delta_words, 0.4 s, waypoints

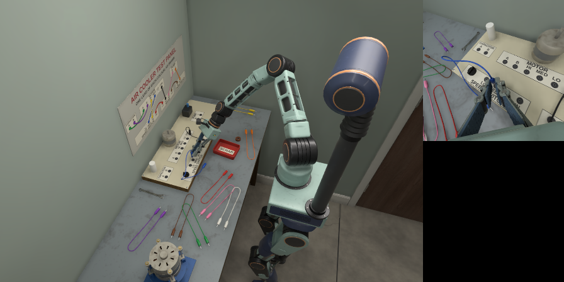R -111 1155 1037, -55 78 -29, -46 1 89, 11. Base. Camera 1245, -1 72 69, 100 2 0

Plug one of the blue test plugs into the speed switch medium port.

R right 0 tipaway 0 close 11 B500500500
